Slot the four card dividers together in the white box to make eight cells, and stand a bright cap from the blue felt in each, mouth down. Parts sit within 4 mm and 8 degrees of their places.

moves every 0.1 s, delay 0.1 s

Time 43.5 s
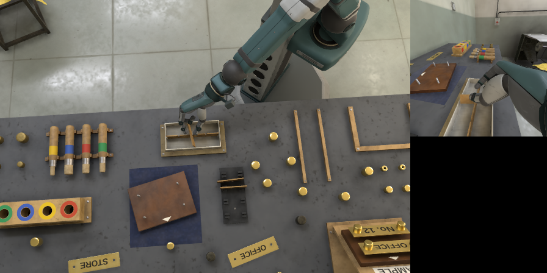C574 R492784336491576435400495508006t515531624i515562625m506544575e585698413

R500500500
hold
hold
hold
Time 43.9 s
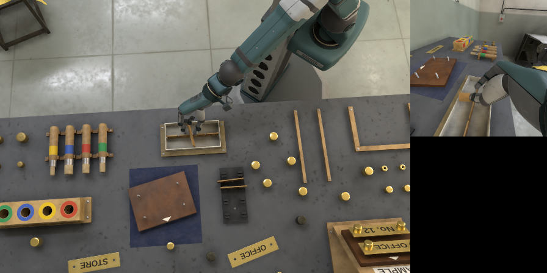C574 R492784337495580440400498505006t515531624i515562625m506544575e584698412

R500505500
R500509501501500500500
R500510501
R500508500500500500500
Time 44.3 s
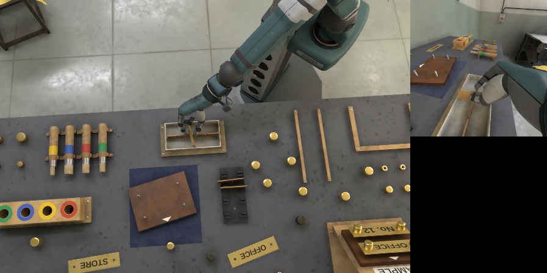C574 R492786337495580440400498505006t515531624i515562625m506544575e584698412

R500505500
R500503500
hold
hold
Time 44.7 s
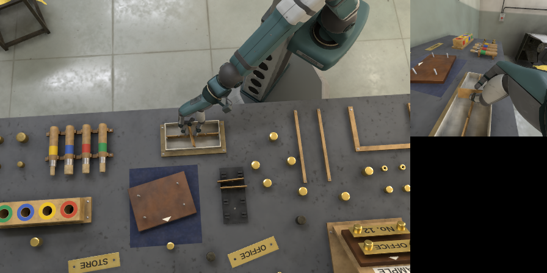C574 R492789337495580440400498505006t515531624i515562625m506544575e583699411

hold
Rt500506500i500496500
hold
Rt500506500i500496500
Rt500505500i500495500
Rt500505500
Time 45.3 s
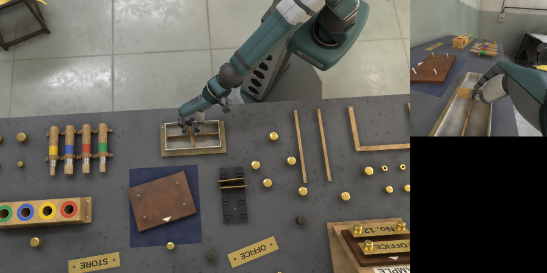C574 R492789337495580440400498505000t515536625i516559625m506544575e583699411

Rt500505500i501495500
Rt500502499i500498499
Rt500505498i501495498m500500498
Rt500507497i501493497m500500497
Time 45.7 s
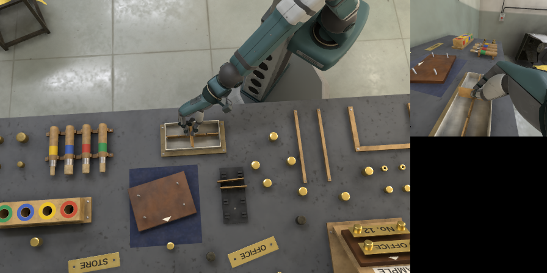C574 R492788337495580440400498505000t515540625i516555626m506544575e583699411

Rm500500497
Rm500500497
R501500500m500500497
R502500500m500500497
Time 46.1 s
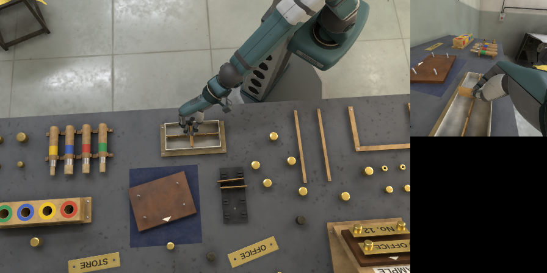C574 R492789337495580440400498505000t515541624i516555625m506544572e583699411

R503500500
Rt501506498m500500497
R502500500
R502500501
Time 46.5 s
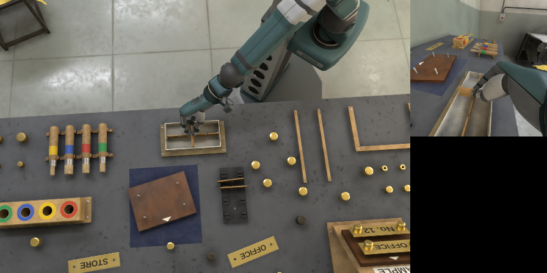C574 R493789337495580440400498505000t515541624i516555625m506544569e583699411

Rm500500497
hold
hold
R501500499
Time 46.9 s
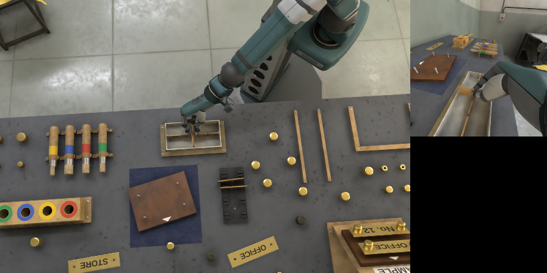C574 R493789337495580440400498505000t515541624i516555625m506544565e584699412

R502500500
R502500500500500500500
R502500500
hold
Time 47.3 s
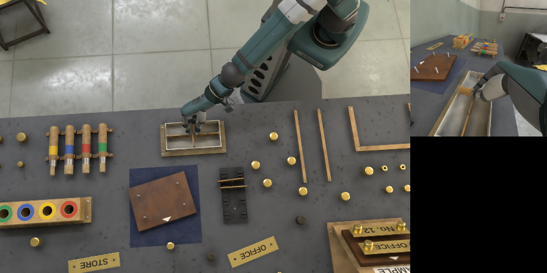C574 R494789337496580440400498505000t515541624i516554625m506544564e584698412

hold
hold
Rt500503499i500497499
Rt500501500i500500501
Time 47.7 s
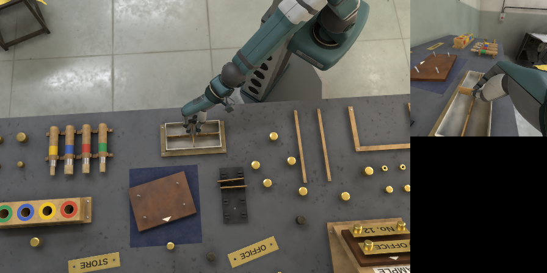C574 R494789337496580440400498505000t515541624i516554625m506544564e584698412

Rt500498500i500502500
Rt500496500i499504500
R500500500t500492500i499507499m500500502
Ri499507500m500500504
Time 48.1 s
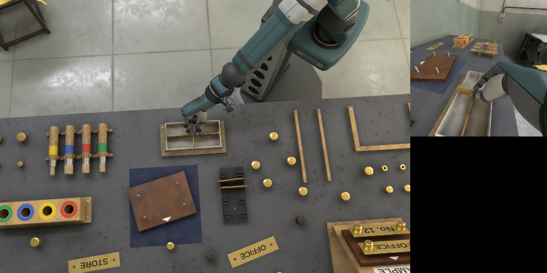C574 R494789337496580440400498505000t515539624i516556625m506544564e584698412

Ri499504500
Ri500501500m500498505
Rm500498504
R500499500m500499504
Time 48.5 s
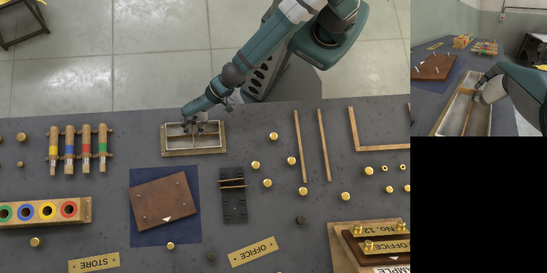C574 R494789337496580440400498505006t515532624i515562625m506543569e584698412

R500496500
R500491500501499501500m500501502
R500489499504496503500
R501491499508492504500m500501502
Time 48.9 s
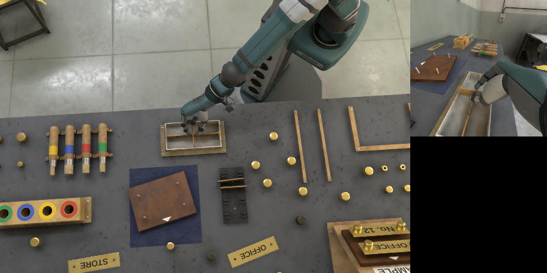C574 R494787337496580440400497504005t515532624i516562625m507542572e585698412

R501495499512489506500
R501496499513488506500
R502496499513488507500
R503497499512487507500
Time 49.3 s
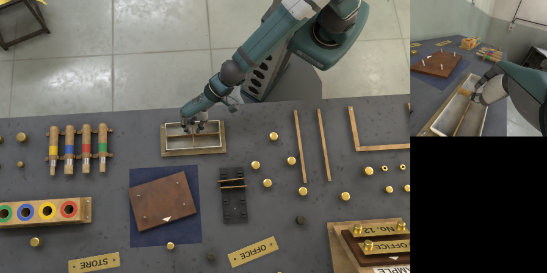C574 R494784337497587451401491491006t515532624i516562625m507543574e586697413

R503498499512487507500
R503498500512487506500
R504499500512487506500
R504500500512487506500
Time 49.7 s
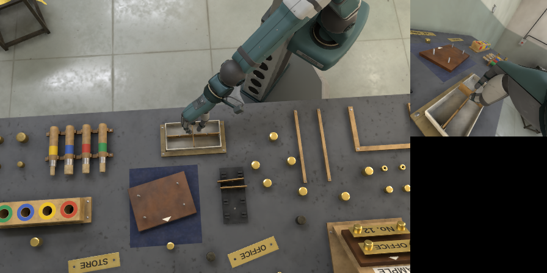C574 R495783338495595469407484468006t515532624i516562625m507543574e586697413

R503500500512487506500
R503501500511487506500
R503501500509489505500
R502502500507492504500
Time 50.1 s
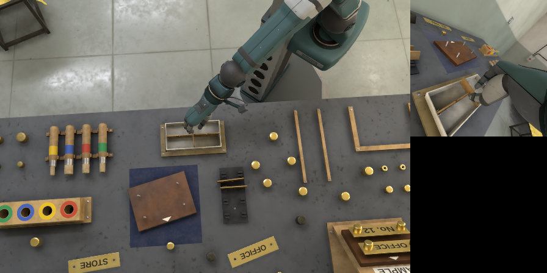C574 R497784338490598485417484447006t515532624i516562625m507543574e587697412

R501501500504495502500
hold
R501500499
hold
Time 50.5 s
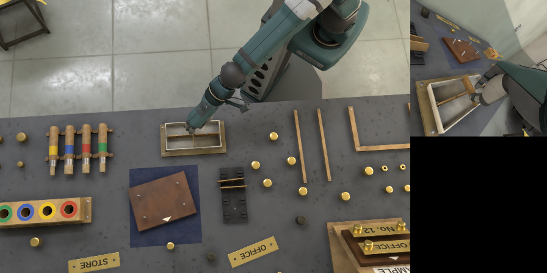C574 R497784339488599491422485440006t515532624i516562625m507543574e587697412

R500500500
R500501500
R500503500
R501505500
R501504501
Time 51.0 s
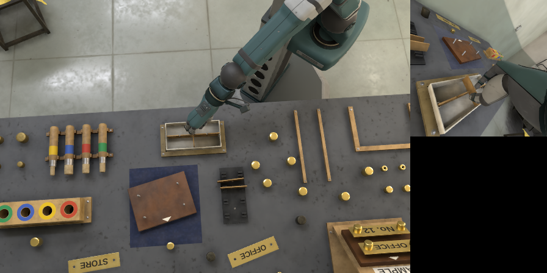C574 R497785338488599491422485440006t515532624i516562625m507543574e586697412

R500503501
R500503500
R500504500
R500504500
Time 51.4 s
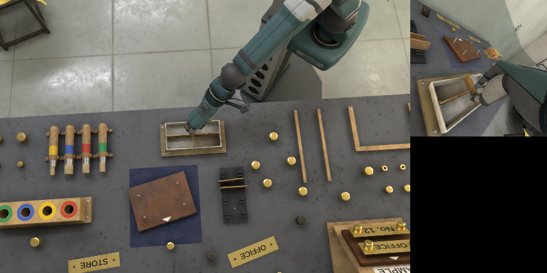C574 R497786339488599490422484440006t515532624i516562625m507543574e586698411

hold
Ri499501501
hold
hold
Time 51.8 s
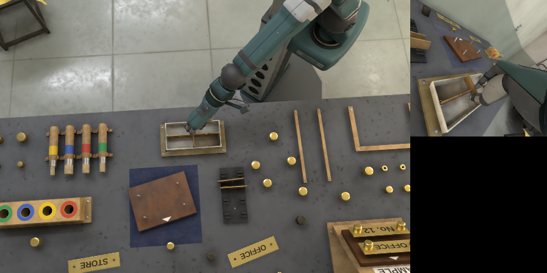C574 R497787339488599490422484440005t515532624i515561625m507543574e586698411

hold
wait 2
R499503500
R499505500i499502500
R499507501
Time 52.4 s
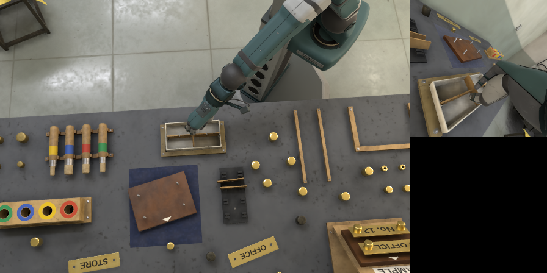C574 R497787338488599490422484440005t515532624i515561626m507543574e586698411

R499507501
R499506500
R499505500
R499505500
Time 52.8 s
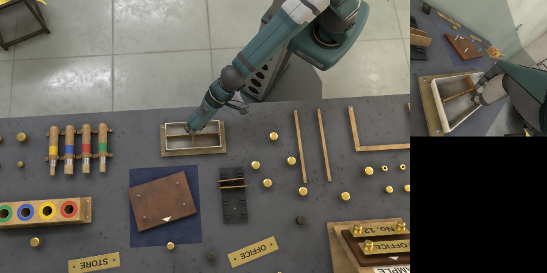C574 R497789339488599490422484440006t515532624i515562625m507544574e585698411

R500505500i499502501
hold
hold
hold
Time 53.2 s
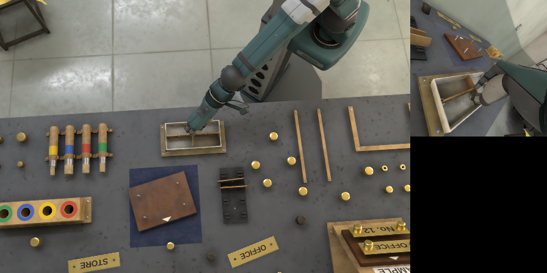C574 R497789339487599490422484440006t515532624i515561626m507544574e585698410

R500497499501499500500
R502489497502497501500
R507485491504492505500i500501500
R514486485505488508500i500499499
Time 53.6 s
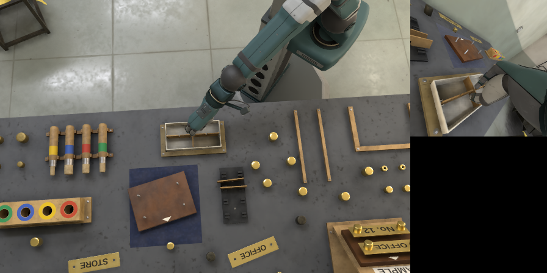C574 R498787338486599491424484437006t515532624i515563626m507544574e586698411

R517491481505486509500
R518494480506485509500
R518495480506485510500
R519496479505485510500
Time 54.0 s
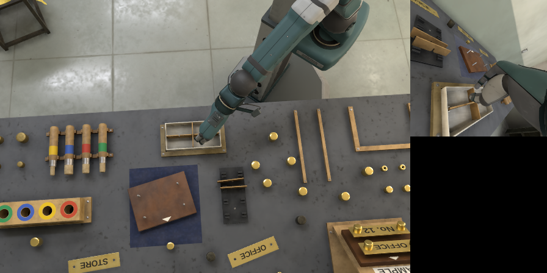C574 R504783330474596496442481421006t515532624i515562625m507544574e589697410

R519497479505486510500
R519498479505486510500
R520499479505486510500
R520499479504486510500
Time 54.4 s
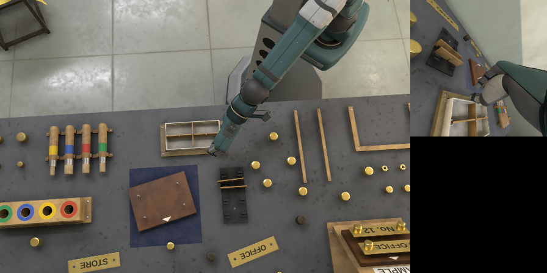C574 R510782323462592496461480410006t515532624i515562625m507544574e592696409

R520499479504486511500
R520500478504486511500
R520502478504486511500
R520503479504486511500
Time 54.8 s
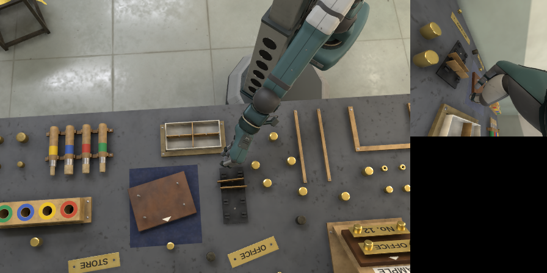C574 R519781312447584492486482403006t515532624i515562625m507544574e594696407

R519504480504487512500
R518505481503488511500
R513506486502491508500
R508506492502494505500
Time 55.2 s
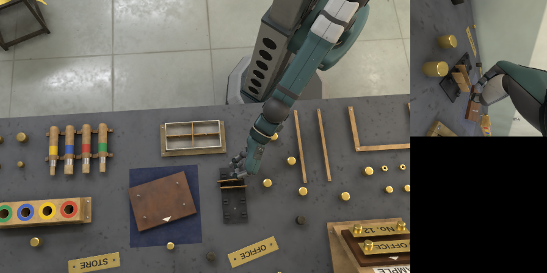C574 R526783304436575485507487401006t515532624i515562625m507544574e596697403

R504504497501497503500
R503502498
hold
hold
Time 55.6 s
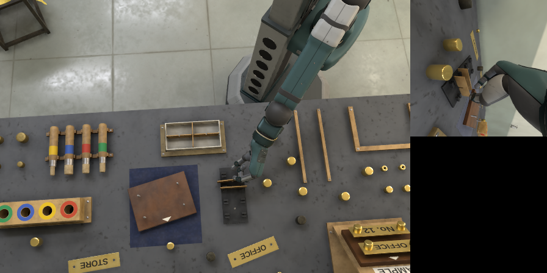C574 R527784303434573484511488401006t515532624i515562625m507544574e596698402

R500500500
hold
R500501499
R503505496500499500500
R505509494500499499500
R505511495
R502510497
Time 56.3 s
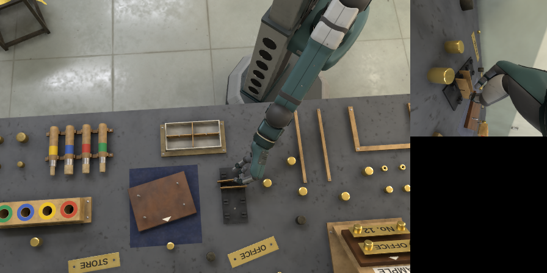C574 R528786301434573483512488401006t515532624i515562625m507544574e595699400

R501509499
R500507499
R501506500
R500505500
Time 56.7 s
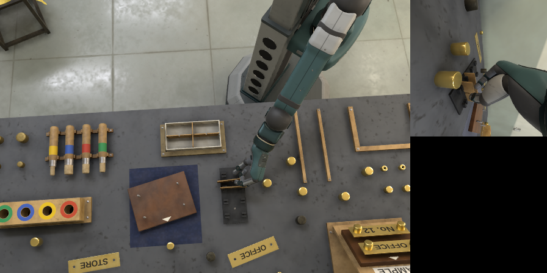C574 R529790300435574483512488401006t515532624i515562625m507544574e594700398

R500503500
R500502500
hold
hold
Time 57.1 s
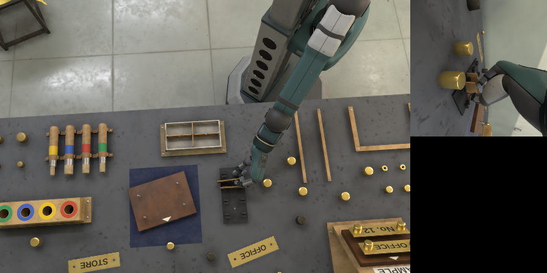C574 R529792300435574483512488401006t515532624i515562625m507544574e594701397

hold
Rt500505500i500496500
hold
Rt500505500i501495500
Rt500505500i501495500
